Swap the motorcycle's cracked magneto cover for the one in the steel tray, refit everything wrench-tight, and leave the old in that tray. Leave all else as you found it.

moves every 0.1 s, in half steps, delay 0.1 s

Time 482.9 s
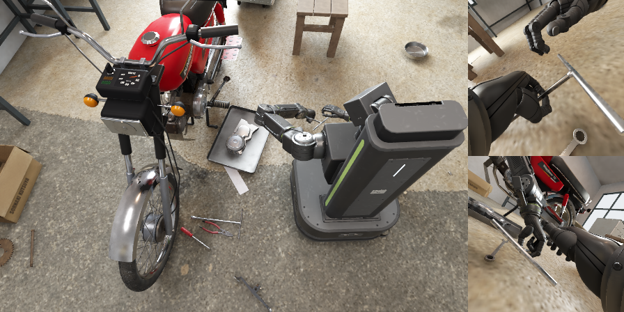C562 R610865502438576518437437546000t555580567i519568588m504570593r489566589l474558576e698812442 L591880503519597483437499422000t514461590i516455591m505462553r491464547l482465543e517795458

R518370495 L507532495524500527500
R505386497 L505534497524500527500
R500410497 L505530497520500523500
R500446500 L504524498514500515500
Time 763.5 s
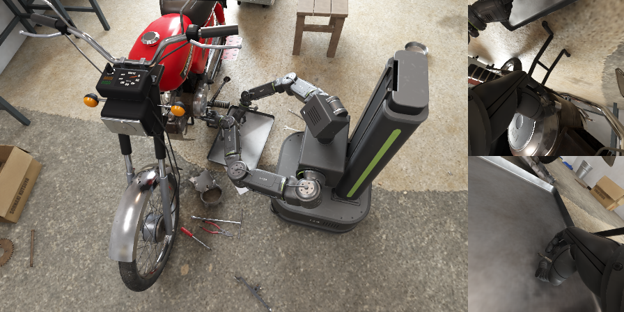C562 R483889510509599488419501442009t515524590i515555591m505536562r492533556l482533550e555805513 L435820477402496521487435425007t512475604i513446605m505464563r492466556l483467550e486793380

L504498498
L507498498
hold
hold
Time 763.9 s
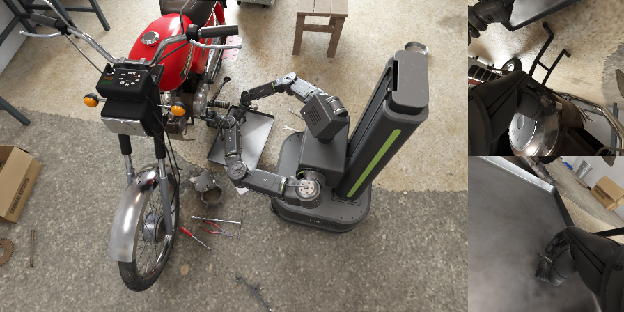C562 R483889510509599488419501442009t515524590i515555591m505536562r492533556l482533550e555805513 L436820477402496521487435425007t512475604i513446605m505464563r492466556l483467550e486793379

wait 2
Lt500496500i500505500
hold
Lt500496500i500505500
Lt500496500i501505500
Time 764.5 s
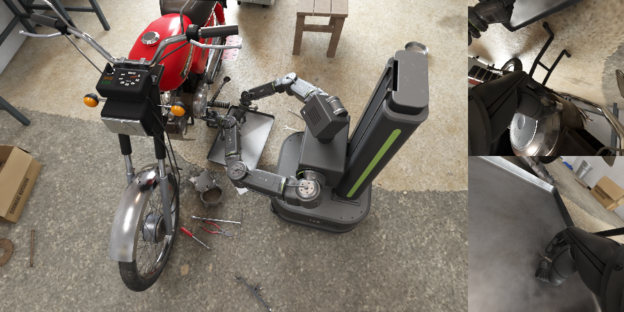C562 R483889510509599488419501442009t515524590i515555591m505536562r492533556l482533550e555805513 L436820477402496521487435425003t512472604i513449606m505464563r492466556l483467550e486793379

Lt500496500i501505500
Lt501500500i500502499
Lt501495498i501506497m500500499r500500499l500500499
L498498499t501490496i502511495m500500497r500500497l500500498
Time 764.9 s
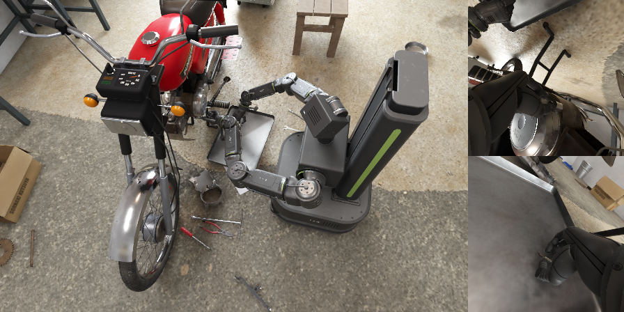C562 R483889510509599488419501442009t515524590i515555591m505536562r492533556l482533550e555805513 L436820477402496521487435425000t513470605i513452606m505464563r492466556l483467550e486793379

Lt501487495i502514494
Li502513495m500500497l501500498
Lm500500497r500500498l501500498
Lr500500498
Lm500500497r500500498l500500498
Lr500500498l500500498
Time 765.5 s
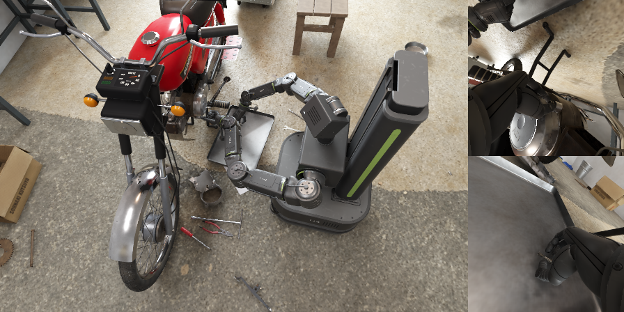C562 R483889510509599488419501442009t515524590i515555591m505536562r492533556l482533550e555805513 L436820477402496521487435425000t512469604i514453605m505464558r492466551l483467547e486793379

hold
Lm500500498r500500498l500500498
hold
hold
Lm500499498r500499499l500499499
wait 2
L501498498494500500500r499499499l500499499
L501498498483500504500
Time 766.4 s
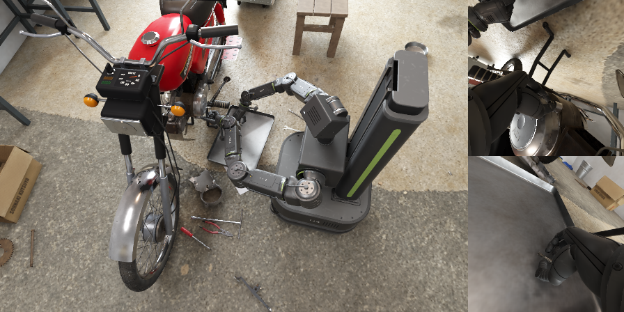C562 R483889510509599488419501442009t515524590i515555591m505536562r492533556l482533550e555805513 L436820477402496521487435425000t512469604i514453605m506462553r492465548l482466543e486793379

L500498500471500506500
L500498500464498508500
L500498500462498510500
L501498498462498510500
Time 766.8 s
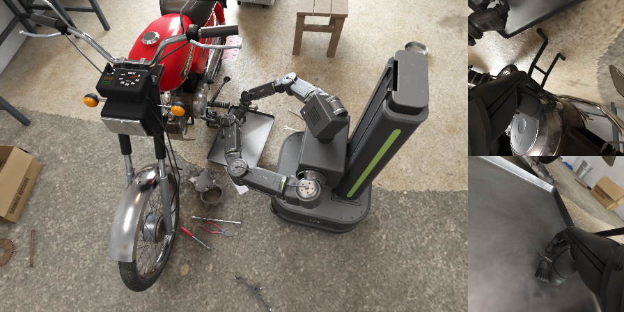C562 R483889510509599488419501442009t515524590i515555591m505536562r492533556l482533550e555805513 L436820477402496521489426434000t513469604i514453605m506462553r491465547l482465543e486790382

L501498498461498508500
L501498498461498508500
L500498500461498508500
L500498500468498506500
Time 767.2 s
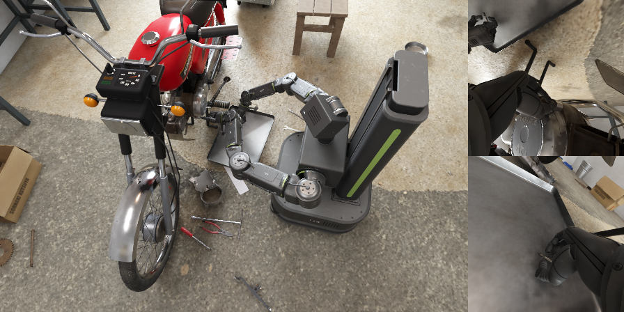C562 R483889510509599488419501442009t515524590i515555591m505536562r492533556l482533550e555805513 L436820477402495521494412453000t514469604i514453605m506462553r491465547l482465543e488786387

L498498499480498504500
Lt497489496m500500499r500499499
L500498497
hold
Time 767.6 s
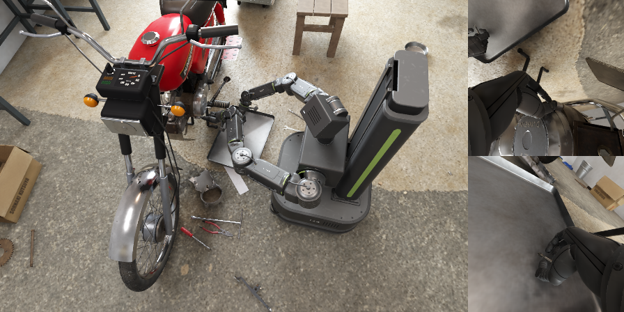C562 R483889510509599488419501442009t515524590i515555591m505536562r492533556l482533550e555805513 L436820477402496521497406466000t515469604i514453605m506462553r491464547l482465543e490784391

hold
Lt498492497i502510496
Lt499497499i500503499
Lt500501500i500499500
Lt500501500i500499500
Lt500502500i500499500
Lt500502500i500499500
Li500499500
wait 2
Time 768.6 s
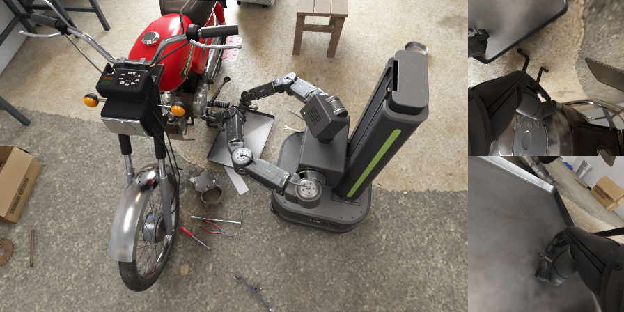C562 R483889510509599488419501442009t515524590i515555591m505536562r492533556l482533550e555805513 L436820477402496521497406466003t514472604i513450605m506462552r491464547l482465542e490784391

Lt500499500
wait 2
L502498501514500496500
L502498501536502492500
L500498500560504486500t500501500i500499500m500500502r500501501l500500501
L501498498573504484500
L501500498578504483500t499501500
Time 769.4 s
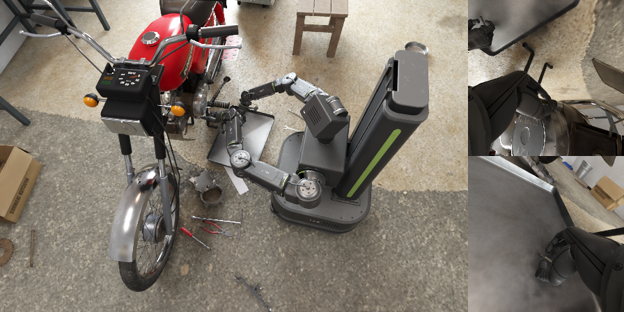C562 R483889510509599488419501442009t515524590i515555591m505536562r492533556l482533550e555805513 L436820477402496521493413451003t514471604i513450605m506462553r491464547l482465543e488786387

L501500498578504483500i499499500m500500502r500500503l501502502
L501500498577504485500t499501500m500501505r500501503l501502503
L500498497574504485500m500501505l500501502
L500498497571504485500r500500502l500500501
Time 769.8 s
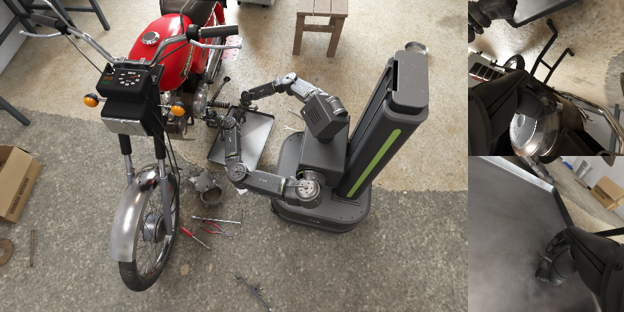C562 R483889510509599488419501442009t515524590i515555591m505536562r492533556l482533550e555805513 L436820477402496521485445418004t514473604i513448605m506463556r492465550l482467545e486797378

L500500497564504487500r500500502l500500501
L501500498543502493500i500499500m500500502
Lr500500502l500500501
Ll500500501
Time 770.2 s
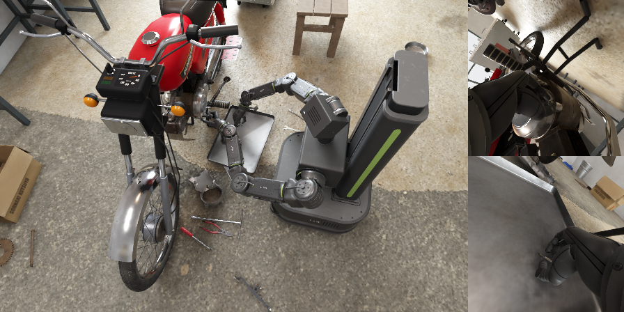C562 R483889510509599488419501442009t515524590i515555591m505536562r492533556l482533550e555805513 L436820477402496521480480404005t513473604i513448605m506464560r492466552l482467546e491809374

L501500498t499501501m500500502r500500502l500500501
Ll501500501
Ll501500501
Lr500500501l500500501
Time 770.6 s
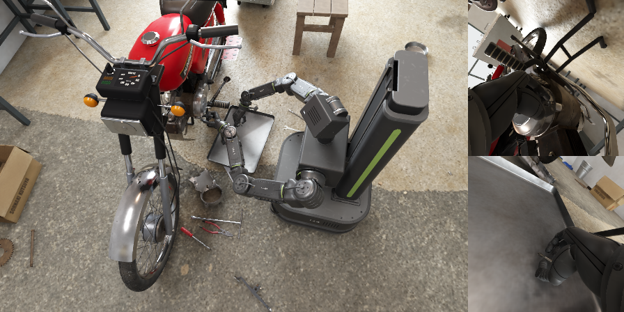C562 R483889510509599488419501442009t515524590i515555591m505536562r492533556l482533550e555805513 L436821477402495521480482404006t513474605i513447606m506464562r492466554l482467548e491811373

Ll500500502
hold
Lr500501501
hold
Lt500498500i500501500
Lt500493500i501506500
hold
Lt500493500i501506500
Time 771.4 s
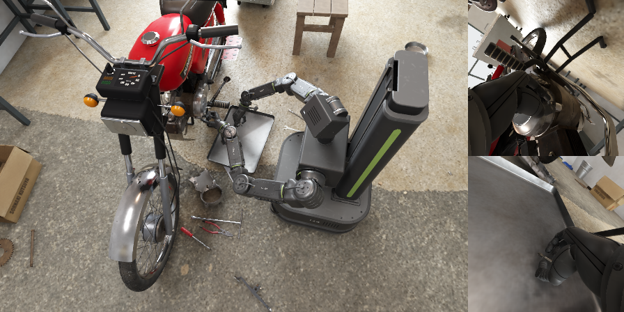C562 R483889510509599488419501442009t515524590i515555591m505536562r492533556l482533550e555805513 L436821477402495521481482404003t513472605i513449606m506464562r492467556l482467550e491811373

Lt500497499
Lt501492497i501507497m500500499r500500499
Lt501487495i502512495m500500497r500500497l500500498
Lt501484494i502514494l501500498
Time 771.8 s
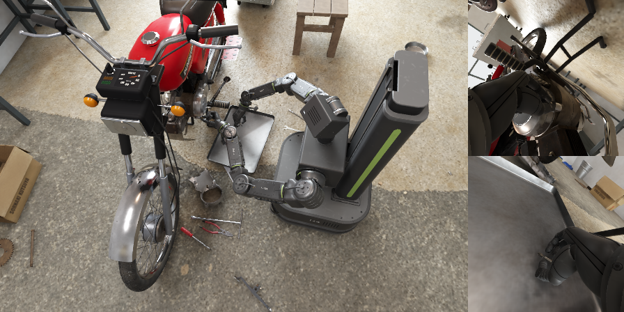C562 R483889510509599488419501442009t515524590i515555591m505536562r492533556l482533550e555805513 L436821477402495521481482404000t513470605i514452606m506464562r492467556l482467550e491811373

Lt501487495i501511495m500500497
Lt501491497i501507497m500500497r500500498l501499498
Lt501493498i501505498r500500498l500500498
Lm500500497r500500498l500500498
Lr500499498l500500498
Ll500499499
hold
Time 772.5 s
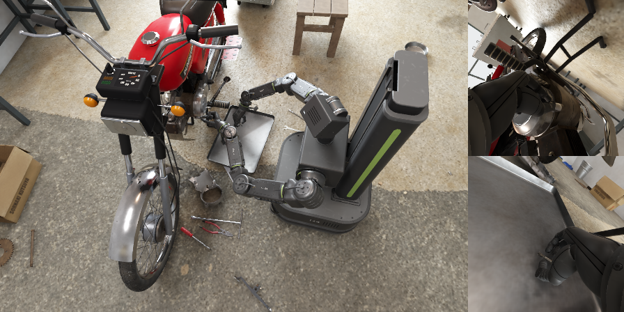C562 R483889510509599488419501442009t515524590i515555591m505536562r492533556l482533550e555805513 L436821477402495521481482404000t513469605i514452605m506463556r492466550l482467545e491811373

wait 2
L500496500497500500500
L500496500478500504500
L500496500457498510500
L501496498440498514500t500492497i501507498r500499499
L501498498432498514500t499490497i501508498m500499499l500500499
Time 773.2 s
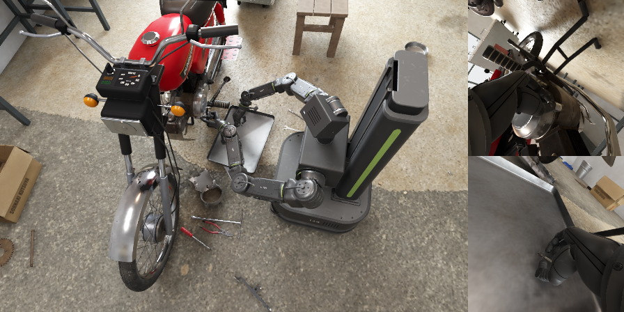C562 R483889510509599488419501442009t515524590i515555591m505536562r492533556l482533550e555805513 L436821477402496521481476405000t514469605i514452605m506463556r492466550l482466545e489807374

L500496497427498516500t498489496i501509497m500499498r500499498
L500496497425496516500t499488496i502511496l500499498
L500494497422496517500t498487495i502512495m500500498r500499498
L500494500422496517500t498486495i502513495
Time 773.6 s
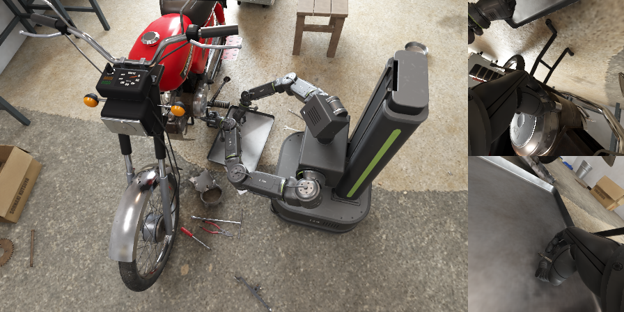C562 R483889510509599488419501442009t515524590i515555591m505536562r492533556l482533550e555805513 L436821476402495521487436425000t515468605i514453605m506462554r492465548l482466544e486795379

L500494500422496517500t497487495
L500494500438496513500
L502492501462498507500t497489496
hold
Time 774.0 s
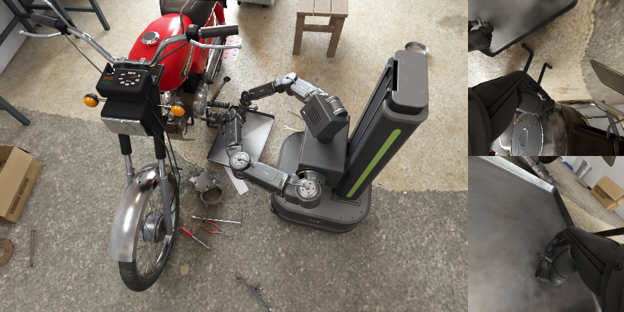C562 R483889510509599488419501442009t515524590i515555591m505536562r492533556l482533550e555805513 L436821476402495521495411455000t517464603i514454605m506463553r492464547l482465543e488786388

hold
hold
L501498498
Lt498496498i501506498
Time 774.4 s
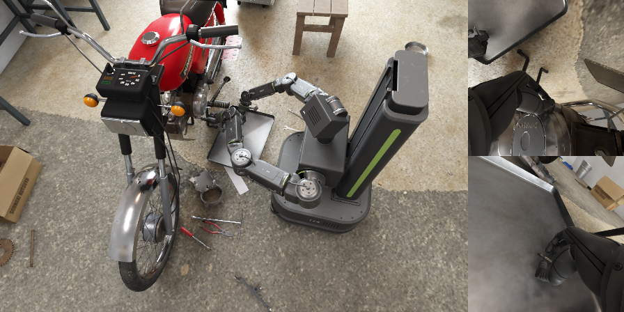C562 R483889510509599488419501442009t515524590i515555591m505536562r492533556l482533550e555805513 L436821476402496521496406466000t518463603i514454605m506463553r492464547l482465543e489785390

Lt500501500i500499500
hold
Lt500502500i500498500
Lt499502500i499498500
Lt499504500i499497500
Lt497508501i499495500m500502503r500501503l500501503
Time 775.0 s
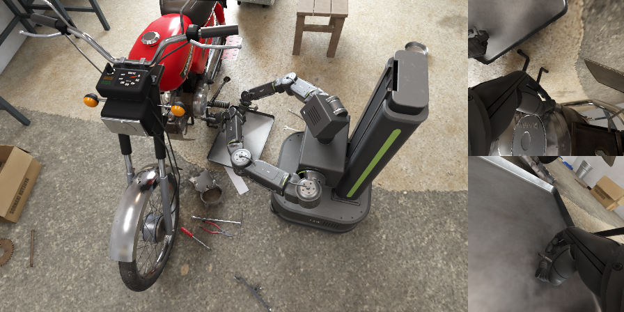C562 R483889510509599488419501442009t515524590i515555591m505536562r492533556l482533550e555805513 L436821476402496521497406466000t518465603i513451605m506463553r492464547l482465543e489785390

Lt495510501m500501506
Lt494509501i500498500r500503504l500502505
Lt497504500r500501505
Lt499500500m499500502l501501503
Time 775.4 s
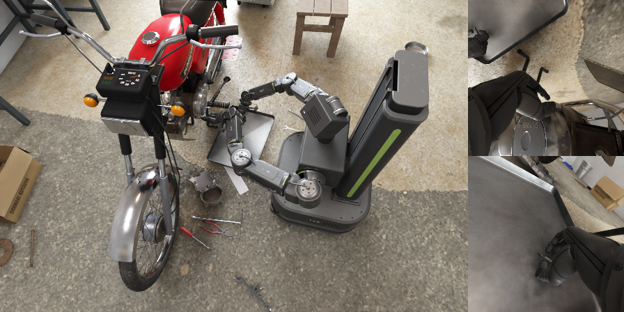C562 R483889510509599488419501442009t515524590i515555591m505536562r492533556l482533550e555805513 L436821476402496521497406466006t513475604i513447605m506464558r492466551l482467547e489785390

hold
Lm500500502r500500502l501500501
Lm500500502l500500501
hold
Lm500500502
hold
L500498500506500500500m500499501
L500496500527500494500
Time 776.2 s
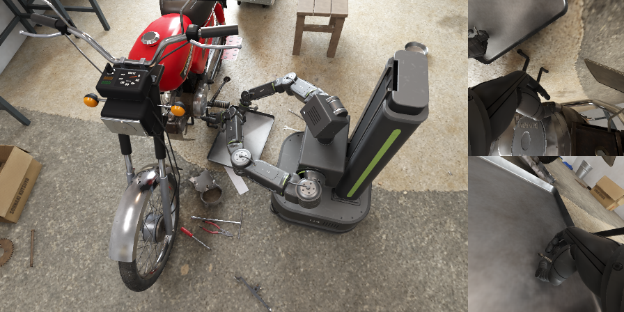C562 R483889510509599488419501442009t515524590i515555591m505536562r492533556l482533550e555805513 L436821476402496521497406466005t513474604i513447605m505464562r492466555l482467550e489785390

L500496500550502488500
L500496500570504484500
L500496500577504482500
L503496500578504483500
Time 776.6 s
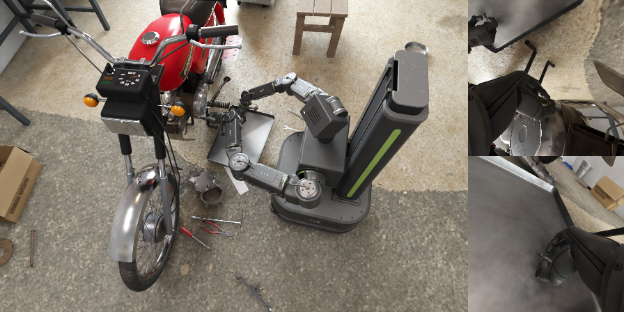C562 R483889510509599488419501442009t515524590i515555591m505536562r492533556l482533550e555805513 L436820476402496521492417445006t513474604i513447605m505463562r492466555l482467550e487788384

L503496500578504483500
L501498498574504485500
L501498498571504485500
L500498497570504487500
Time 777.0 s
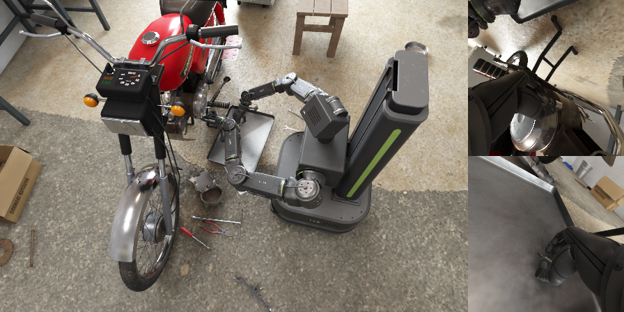C562 R483889510509599488419501442009t515524590i515555591m505536562r492533556l482533550e555805513 L436820476402496521484450415006t513474604i513447605m505463562r492466555l482467550e486799376

L500500497553504491500
L500502497531502495500
hold
hold
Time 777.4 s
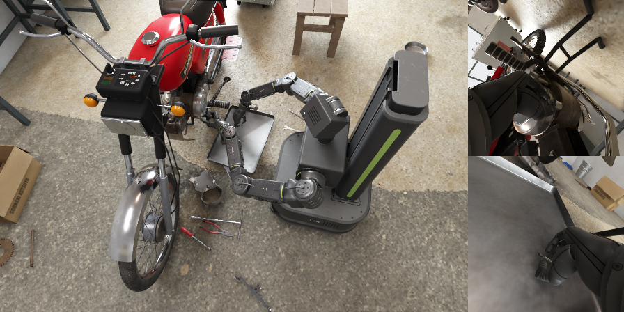C562 R483889510509599488419501442009t515524590i515555591m505536562r492533556l482533550e555805513 L436820476402496521480481404006t513474604i513447605m505463562r492466555l482467550e491810373

hold
L500498500
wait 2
Lt500497500i500503500
Lt500496500i500504500
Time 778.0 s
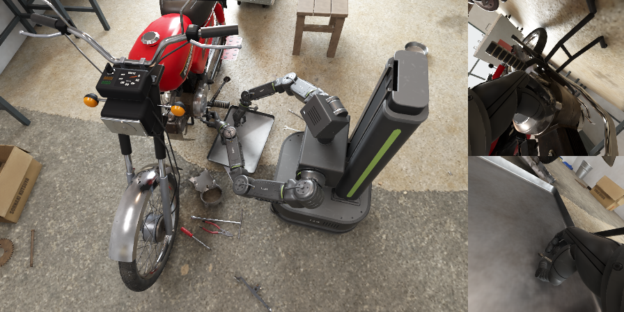C562 R483889510509599488419501442009t515524590i515555591m505536562r492533556l482533550e555805513 L436820476402496521480483404006t513474604i513448605m505463562r492466555l482467550e491811373

Li500505500
Lt500496500i500499500
Lt500496500i500499500
hold
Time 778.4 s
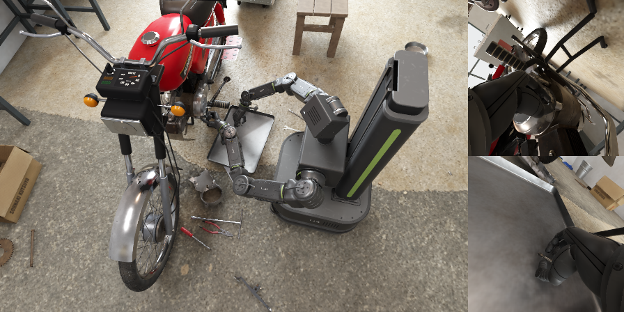C562 R483889510509599488419501442009t515524590i515555591m505536562r492533556l482533550e555805513 L436820476402496521480483404001t513469604i513449606m505463562r492466555l482467550e491811373

Lt499500500i500503500
Lt500495498i501508498m500500499r500500499l500500499
Lt501490496i502513496m500500497r500500497l500500498
Lt501488495i502514494l501500498
Lm500500497l501499498
Lt501488496i502514495m500500497r500500498l501499498
Lr500500498
Lm500500497r500500498l500500498
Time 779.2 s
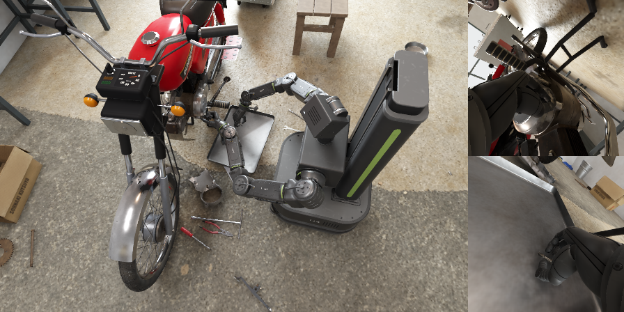C562 R483889510509599488419501442009t515524590i515555591m505536562r492533556l482533550e555805513 L436820476402496521480483404000t513467604i513451605m505463559r492466552l483467547e491811373

hold
Lm500500498r499500498l500500498
Lm500500498r499500498
hold
Lm500500498r500499498l500499499
hold
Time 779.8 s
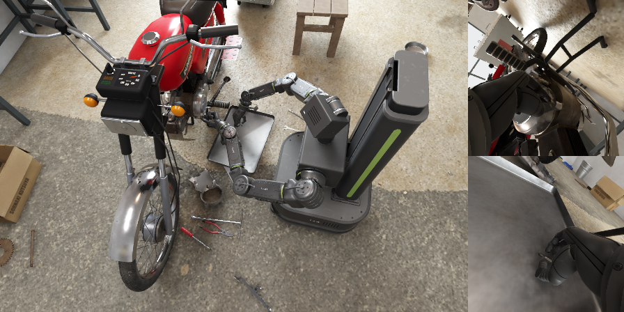C562 R483889510509599488419501442009t515524590i515555591m505536562r492533556l482533550e555805513 L436820476402496521480483404000t513467604i513451606m506463554r492466549l482466544e491811373

L500498500493500502500
L500498500475498507500
L500498500454498510500
L501498498440498514500
L501498498432496514500i502512495m500499499r500499499l500499499
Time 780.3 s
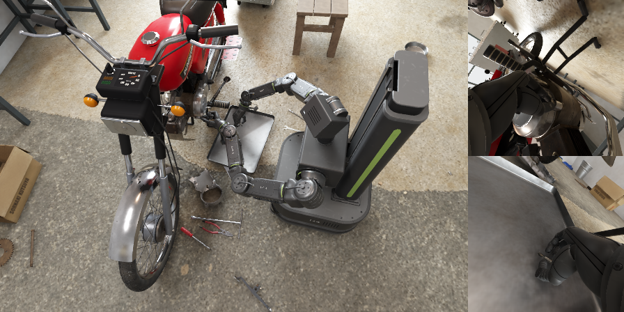C562 R483889510509599488419501442009t515524590i515555591m505536562r492533556l482533550e555805513 L436820476402495521481475405000t513467604i513451605m506463553r492465548l482466544e489807373

L500498497429496515500t503489496
L500498500423496515500i502513495
L500496500423496515500r500499500
L500496500422496517500
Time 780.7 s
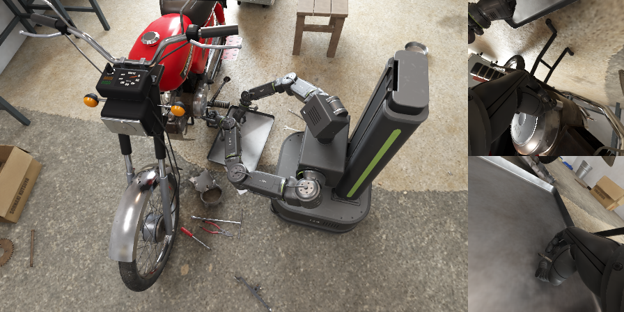C562 R483889510509599488419501442009t515524590i515555591m505536562r492533556l482533550e555805513 L436820477402495522487435425000t512466604i513451605m506462553r492465547l482465543e486794379

L500496500425496516500
L500496500441496512500
L500496500465496507500
hold
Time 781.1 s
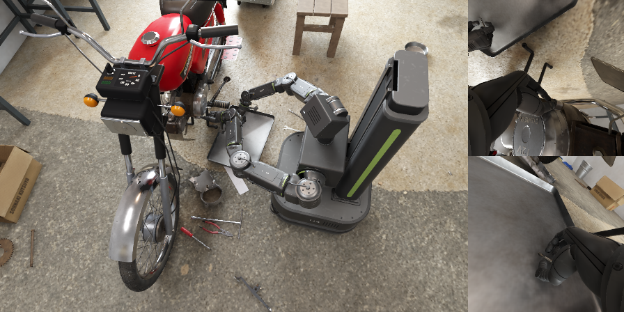C562 R483889510509599488419501442009t515524590i515555591m505536562r492533556l482533550e555805513 L436820477403495522495410456000t514466604i513451605m506462552r492464547l482465543e489785389

hold
L500498497500500500500
Lt499489496
hold
L500498500500500500500t499493498i502510497
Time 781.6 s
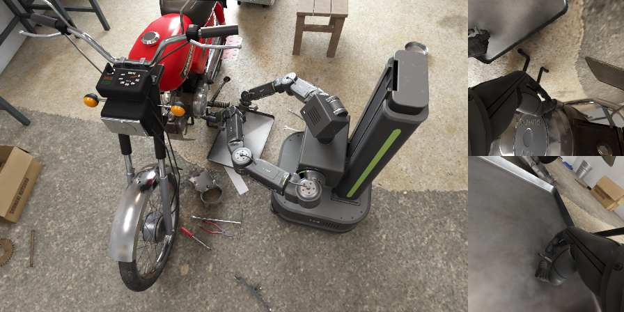C562 R483889510509599488419501442009t515524590i515555591m505536562r492533556l482533550e555805513 L436820477402496521496406467000t514466604i513451606m506462552r492464547l482465543e490784391

Lt500498499i500502499
Lt501501500i500499500
Lt501501500i500498500
Lt500502500i500498500
L501498498t500503500i500498500
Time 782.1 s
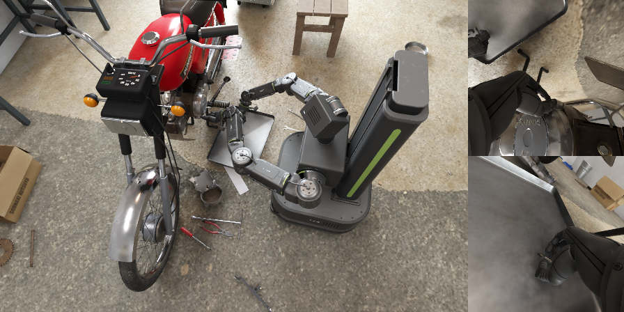C562 R483889510509599488419501442009t515524590i515555591m505536562r492533556l482533550e555805513 L436820477402496521496406467000t515468604i513448606m506462552r492464547l482465543e490784391

Li500498500
hold
Lt499502500i500500499m500501504r500502502l500501503
Lt499503500i500501500m500500504r500503503l500501502
Lm500501504r500501505l501502505
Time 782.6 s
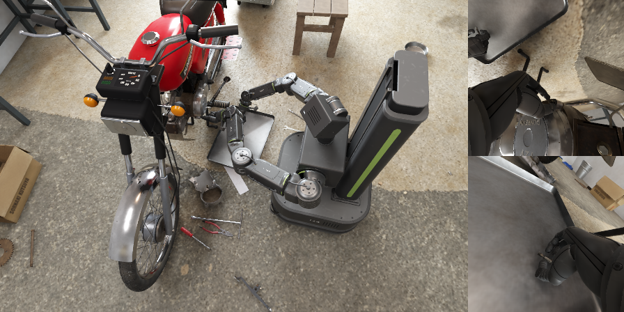C562 R483889510509599488419501442009t515524590i515555591m505536562r492533556l482533550e555805513 L436819477402496521496406467004t515471604i513447606m506462553r492464547l482465543e490784391

Lt499502500m500502504r500500504l500501502
Lt499501500m500502504r500500503l501502503
Ll500501502
Lr500500502
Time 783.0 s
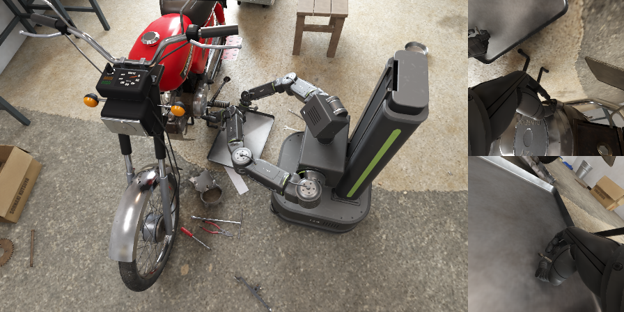C562 R483889510509599488419501442009t515524590i515555591m505536562r492533556l482533550e555805513 L436820477402496521496406467005t514473604i513447606m506464559r492466553l482467547e490784391

Lt499501500m500500502r500500502l500500501
Lt498501500l500500501
L500498500520500496500m500499501
L500500500543502490500
L500500500564504487500
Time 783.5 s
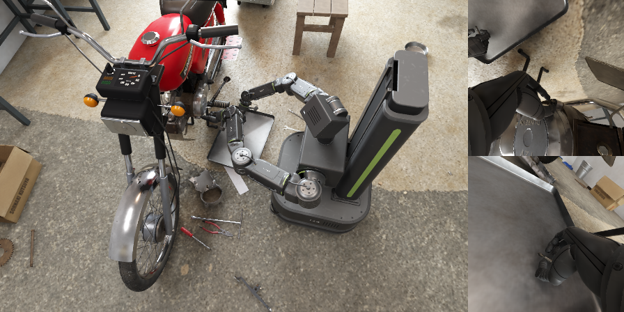C562 R483889510509599488419501442009t515524590i515555591m505536562r492533556l482533550e555805513 L436820477402496521496406466005t514473604i513447606m506464561r492466555l482468549e490784390

L501502498574504485500m499500501
L501500498578504483500
L501500498578504483500t501500500
L500500500575504484500
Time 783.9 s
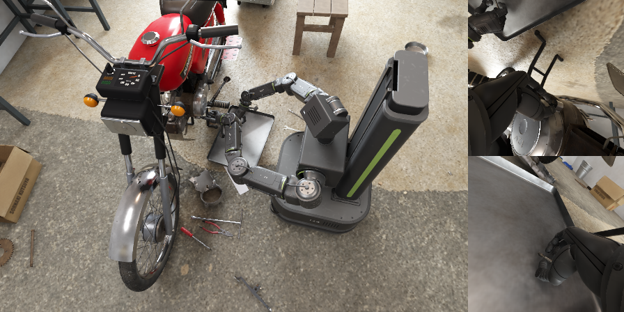C562 R483889510509599488419501442009t515524590i515555591m505536562r492533556l482533550e555805513 L436820477402496521488428431006t512474604i513447606m505464562r492466555l482468549e486792381

L500500500571504485500
L502500501570504487500r500500501
L501500498562504487500
L501502498541502493500
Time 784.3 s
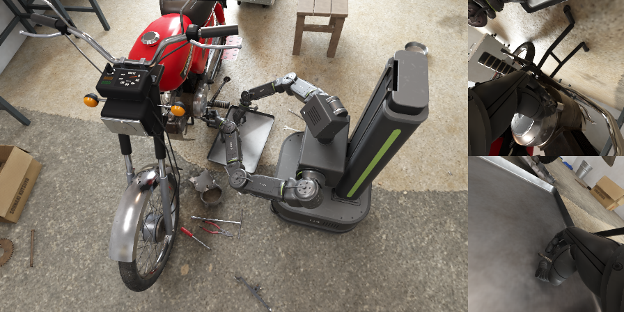C562 R483889510509599488419501442009t515524590i515555591m505536562r492533556l482533550e555805513 L436820477402496521482465408006t513474604i513447606m505464562r492466555l482468549e488804375

hold
L501500498
hold
hold
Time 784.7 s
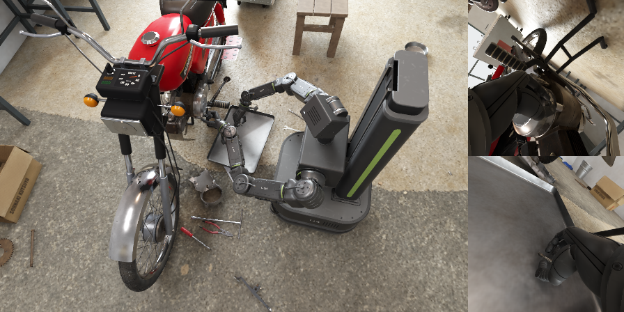C562 R483889510509599488419501442009t515524590i515555591m505536562r492533556l482533550e555805513 L436820477402496521480482404006t513474604i513447606m505464562r492466556l482468549e492811374

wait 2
Lt500497501i501506500
Lt500496501
Lt500495500i501507500
Lt499498499i500507499
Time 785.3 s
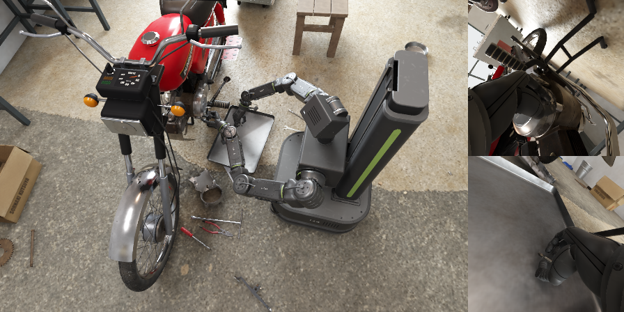C562 R483889510509599488419501442009t515524590i515555591m505536562r492533556l482533550e555805513 L436821477402495521480482404003t513473605i514450606m505464562r492466556l482468549e492811374

Lt500494498i500505498
Lt500489497i501510496m501500498r500500498l500499499
Lt501484495i502514494m501500497l501500498
Lr500500497l501499498
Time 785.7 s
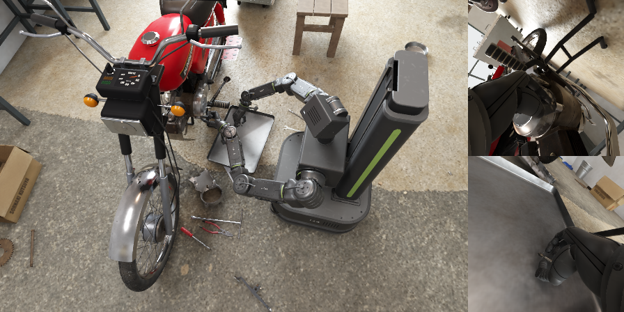C562 R483889510509599488419501442009t515524590i515555591m505536562r492533556l482533550e555805513 L436821477402495521480482404000t513471605i514454606m505464562r492466555l482467549e492811374

Lm500500497l501499498
Lm500500497r500500498l501500498
Lr500500498l500500498
Lm500500497r500500498l500500498
hold
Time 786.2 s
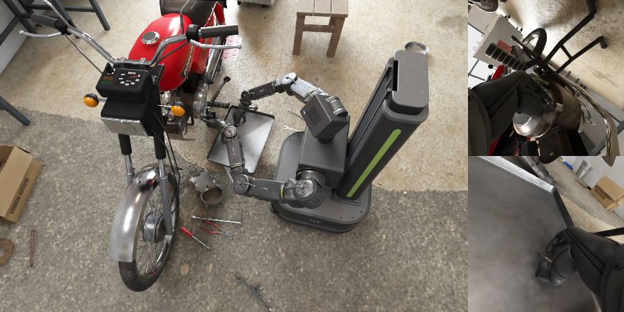C562 R483889510509599488419501442009t515524590i515555591m505536562r492533556l482533550e555805513 L436821477402495521480482404000t513470605i513454606m506464557r492466551l483467546e492811374

Lm500500497r500500498l500500498
hold
Lm500499498r500500498l500499499
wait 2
L503498500t500491497i501508497
L506498500t500498500i500501500
Lt500501500i500499500m500501500l500501500
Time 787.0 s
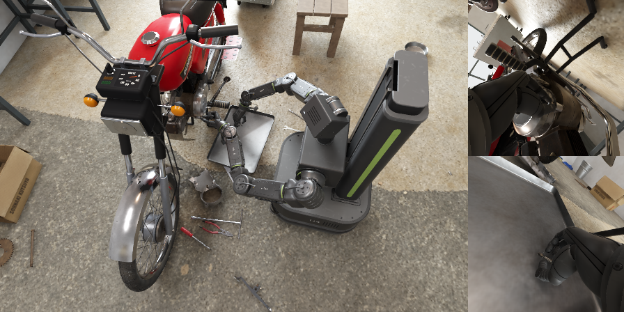C562 R483889510509599488419501442009t515524590i515555591m505536562r492533556l482533550e555805513 L436821477402495521480482404000t513471605i514454606m506463553r492466549l482466544e492811374

L504498498t500501500i500499500
Lt500501499i500498499
Lt500502500i500497500
Lt500507500i499491500m500500502r500500502l500500501
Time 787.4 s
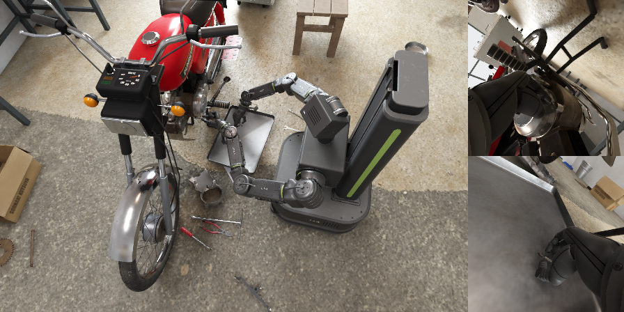C562 R483889510509599488419501442009t515524590i515555591m505536562r492533556l482533550e555805513 L437820477402495521480482404002t513473605i514453606m506463553r492466548l482466544e492811373

Li499491500m500500506r500499504l500500503
Lt499503500r500500504
Lm500500503r500501503l500501504
Lm500500502r500501502
